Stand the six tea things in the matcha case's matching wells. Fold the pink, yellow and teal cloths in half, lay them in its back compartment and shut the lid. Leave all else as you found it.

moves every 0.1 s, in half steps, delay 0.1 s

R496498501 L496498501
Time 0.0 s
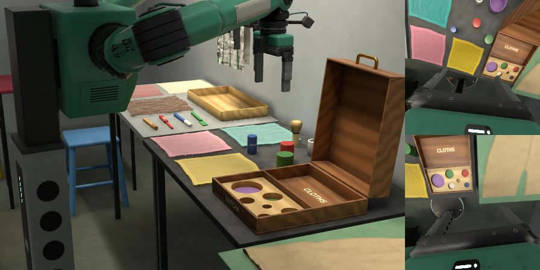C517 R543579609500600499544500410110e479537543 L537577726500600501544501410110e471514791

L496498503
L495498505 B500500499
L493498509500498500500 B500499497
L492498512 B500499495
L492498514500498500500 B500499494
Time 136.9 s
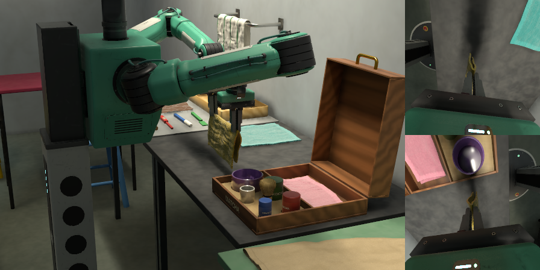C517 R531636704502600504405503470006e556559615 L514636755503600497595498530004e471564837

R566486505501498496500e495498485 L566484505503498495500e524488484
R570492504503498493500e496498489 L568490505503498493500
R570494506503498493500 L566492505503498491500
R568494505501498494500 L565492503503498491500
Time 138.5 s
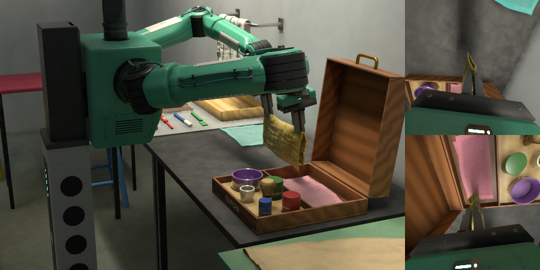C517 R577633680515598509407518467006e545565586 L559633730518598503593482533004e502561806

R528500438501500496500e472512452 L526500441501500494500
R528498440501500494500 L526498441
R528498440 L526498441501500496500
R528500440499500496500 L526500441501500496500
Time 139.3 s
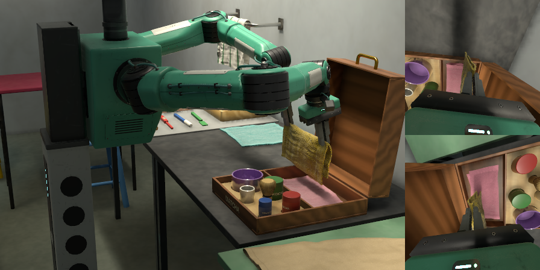C517 R591634654520597511408523467006e533572568 L573633704522597505592477533004e514564780

R545506456e490506488 L545508456
R547508466e500504498 L547508466499500496500
R544508474500500498500e507504507 L545508476
R534506484e507502507 L534506484
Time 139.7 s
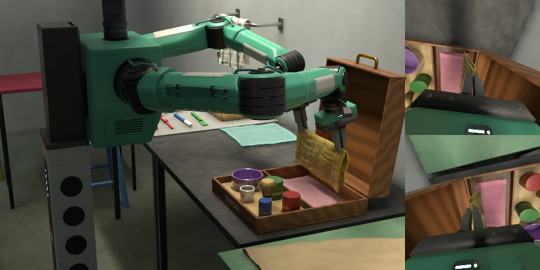C517 R601636646522597511409524467006e532573567 L583635696524597505591476533004e517567769

R523504490e507502507 L521504490
R511500496e505498505 L510500496
hold
hold
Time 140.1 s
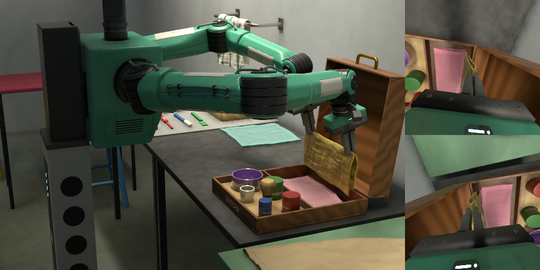C517 R605637644522597511409524467006e533573568 L586637694524597505591475533004e517569766

R496496501
hold
hold
hold
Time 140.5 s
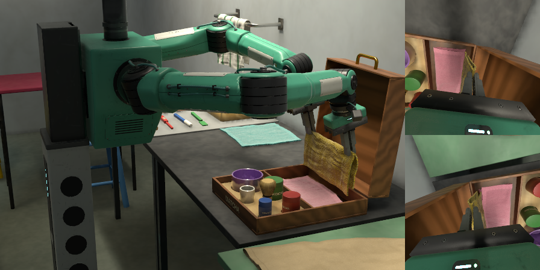C517 R605637644522597511409524467006e533573567 L586636694524597505591475533004e517569766

R496496503 L496496503
hold
hold
R496498501
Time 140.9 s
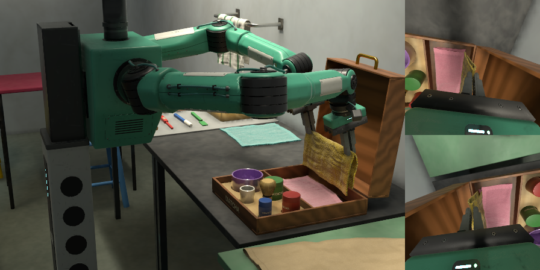C517 R605637644522597511409524467006e533573567 L586636695524597505591475533004e517569766

hold
hold
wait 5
L496498503
R498504502 L498504502502500498500
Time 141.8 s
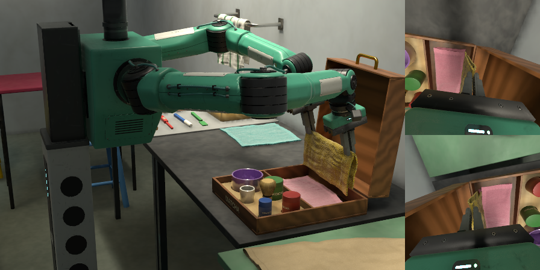C517 R604637644522597511409524467006e533573567 L586636695524597505591475533004e517569766

R501510504 L501512504
R503518504502500500500 L503520504
R503524504 L503524506
R500526502 L501526504
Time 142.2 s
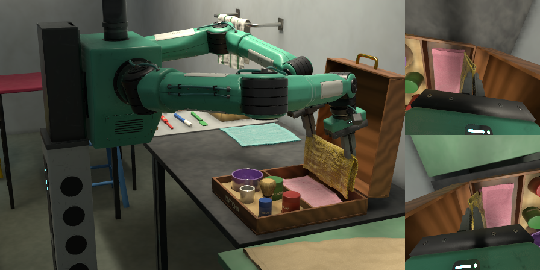C517 R605641645522597512409525467006e533574568 L587640695525597506591475532004e518571765

R496524503 L498526502500498498500
R488522500 L492524499
R483520497 L483522497
R479520494 L479520495500500500500
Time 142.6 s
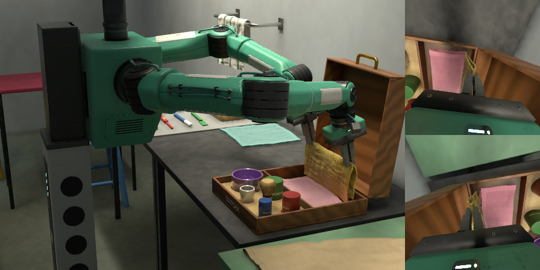C517 R604647644522597512409525467006e533576567 L586646695525597506591474533004e518574766

R479518494 L479518495
R477518494 L479518495
R477516494498500502500 L477518494500500500500
R477518494 L477518494500500502500
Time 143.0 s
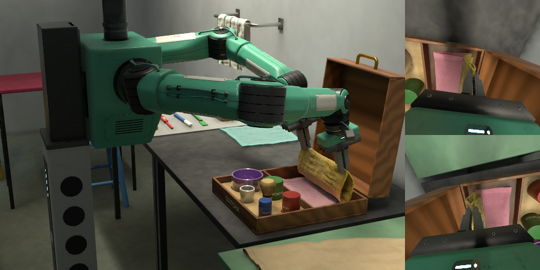C517 R599651643521597512409524467006e531577565 L582651693525597506591475533004e518575766

R479518494 L477518494
R479518494 L477518494498500502500
R477518494498500502500 L477518494
R477518494 L477520494
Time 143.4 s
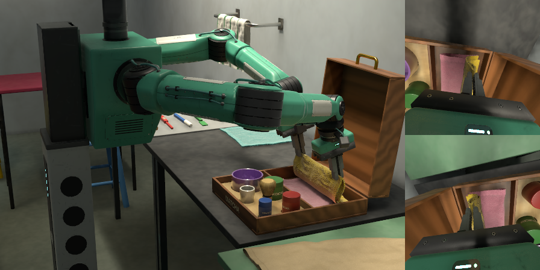C517 R595656641520597511408522467006e529579563 L577655692523597505591477533004e518577767

R479518494498500502500 L477520494500500502500
R479518494 L479518494
R477518494498500502500 L479518494498500502500
R477518494499500504500e500500500 L477520494498500502500
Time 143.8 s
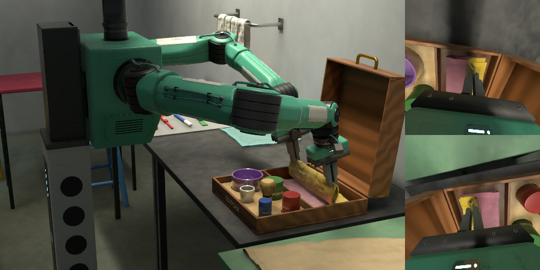C517 R591660640519598510408521467006e528580562 L573660690521598505592479533004e518579766

R479518494 L477520496498500502500
R479520494500500502500 L479520495498500502500
R479520494498500502500 L479520494
R479518495498500502500 L479520494500500502500
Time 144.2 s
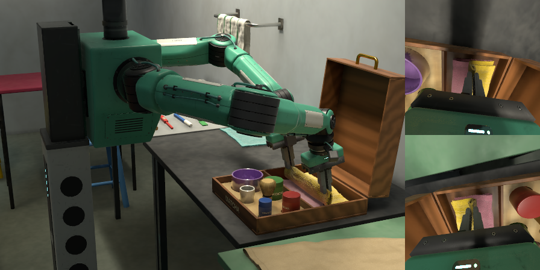C517 R586665638516598510408518467006e527581561 L568665688519598504592481533004e519582766

R479520495498500502500 L479520495499500504500
R479520494498500502500 L479520495
R481518493498500502500 L479520495498498502500
R481518495 L481518493
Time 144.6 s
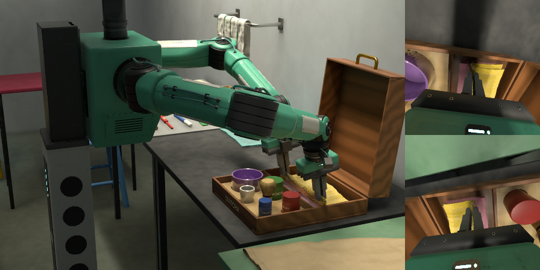C517 R583669637515599509407517467006e526582560 L565669687517599503593483534004e519584766

R483516495500500502500 L483516495500500502500
R487512496500500502500 L485512496
R489508498498500502500 L489508498498500502500
hold
